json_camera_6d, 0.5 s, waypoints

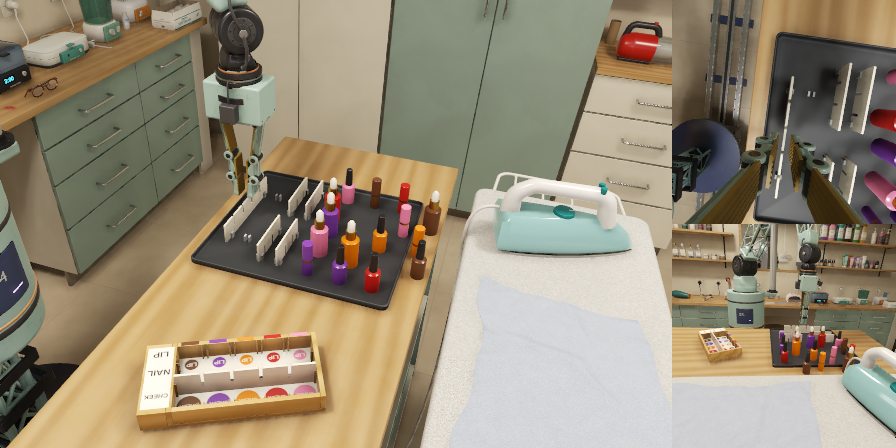R -197 -86 1210, -4 82 58, 95 21 -23, 18. Camera 729, 4 -81 -58
{"arm": {"position": [-0.197, -0.086, 1.210], "rotation": [0.305, -0.540, 0.785, 0.951, 0.209, -0.226], "gripper": 0.018}}

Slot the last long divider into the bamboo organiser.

{"arm": {"position": [-0.198, -0.057, 1.231], "rotation": [0.304, -0.540, 0.785, 0.952, 0.209, -0.225], "gripper": 0.018}}
